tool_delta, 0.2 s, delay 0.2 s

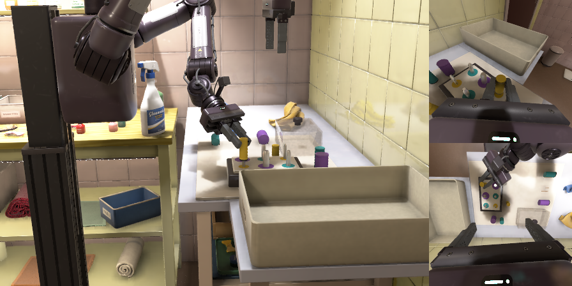R 157 108 1250, 0 100 0, -13 0 99, 110. L 64 341 1166, 51 50 -69, -81 0 -59, 21. Base. Camera 457, -1 28 96, 100 2 0

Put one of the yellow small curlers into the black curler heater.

R500500500500500500500 L484500509500500500510 B500500500
